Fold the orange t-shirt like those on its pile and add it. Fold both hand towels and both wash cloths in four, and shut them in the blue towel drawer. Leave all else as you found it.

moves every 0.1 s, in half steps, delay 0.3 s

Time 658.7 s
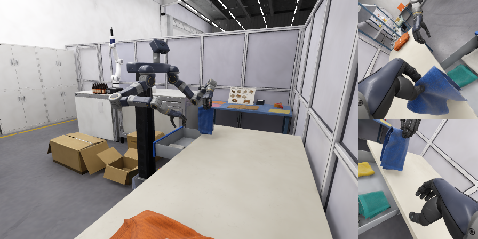C515 R500594576523596515595474519044t515517624i521577625m504576625r488577622l473579609e389552580 L554574633503598483547514587003t516465624i521446626m508447627r488453622l472451609e540570719

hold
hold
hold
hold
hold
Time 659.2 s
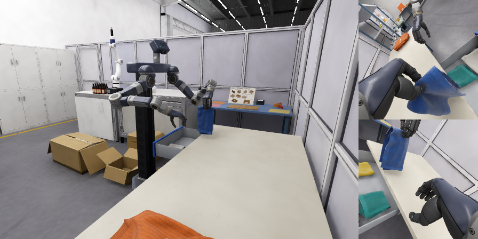C515 R500594576523596515595474519044t515517624i521577625m504576625r488577622l473579609e389552580 L554574633503598483547514587003t516465624i521446626m508447627r488453622l472451609e540570719

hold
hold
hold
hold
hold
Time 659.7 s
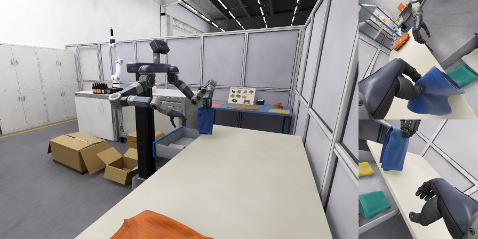C515 R500594576523596515595474519044t515517624i521577625m504576625r488577622l473579609e389552580 L554574633503598483547514587003t516465624i521446626m508447627r488453622l472451609e540570719

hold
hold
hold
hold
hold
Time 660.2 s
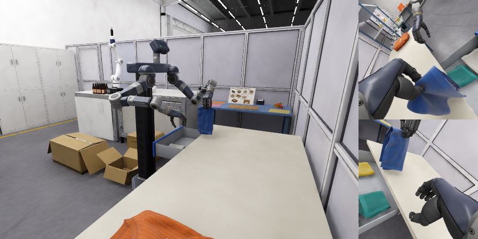C515 R500594576523596515595474519044t515517624i521577625m504576625r488577622l473579609e389552580 L554574633503598483547514587003t516465624i521446626m508447627r488453622l472451609e540570719

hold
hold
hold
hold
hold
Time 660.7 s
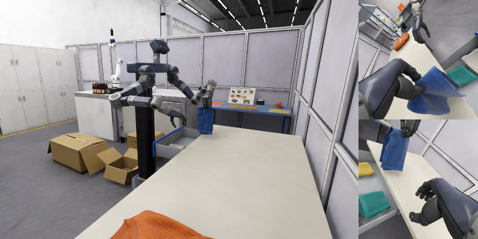C515 R500594576523596515595474519044t515517624i521577625m504576625r488577622l473579609e389552580 L554574633503598483547514587003t516465624i521446626m508447627r488453622l472451609e540570719

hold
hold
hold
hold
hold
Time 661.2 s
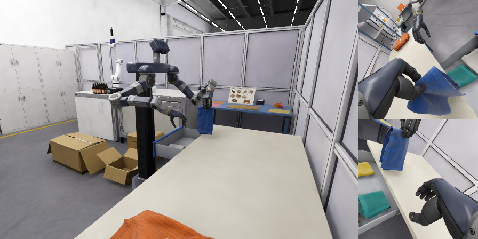C515 R500594576523596515595474519044t515517624i521577625m504576625r488577622l473579609e389552580 L554574633503598483547514587003t516465624i521446626m508447627r488453622l472451609e540570719

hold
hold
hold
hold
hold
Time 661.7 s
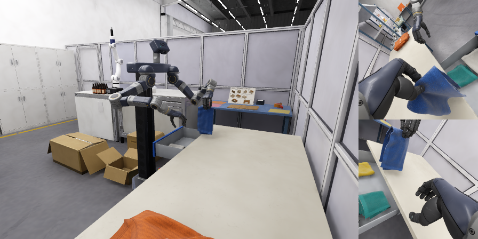C515 R500594576523596515595474519044t515517624i521577625m504576625r488577622l473579609e389552580 L554574633503598483547514587003t516465624i521446626m508447627r488453622l472451609e540570719

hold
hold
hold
L490498528505500497500
L480500553513498495500
L477500564515498494500
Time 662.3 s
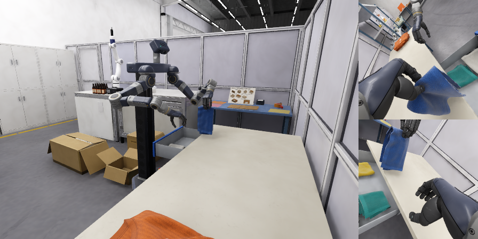C515 R500594576523596515595474519044t515517624i521577625m504576625r488577622l473579609e389552580 L554574633503598483547514587003t516465624i521446626m508447627r488453622l472451609e540570719

L476500562515498494500
L475502560516498496500
L476502558516498496500e501496533
L476502558517498494500e510484546
L473504557517498494500e514476554
